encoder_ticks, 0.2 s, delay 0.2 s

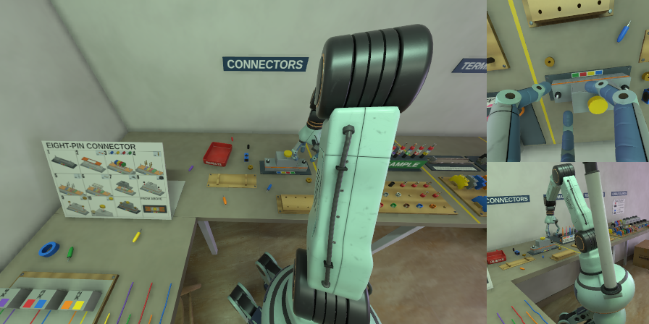R joints 61 15 103 12 57 -74, 224 -400 128, 0 0 -100, 99 12 0, 60, tips 0 -38 147, 34 19 147, -32 19 147. Torso joints 157. Base. Head -45 45. Camera 39 153 609, 50 -50 -71, -70 -71 0
2741,2221,3214,2180,2702,1210,60,0,-38,147,34,19,147,-32,19,147,157,0,0,2048,1540,2562

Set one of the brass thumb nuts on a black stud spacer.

2809,2204,3295,2196,2652,679,23,0,-23,144,17,10,143,-17,10,143,157,0,0,2048,1541,2562
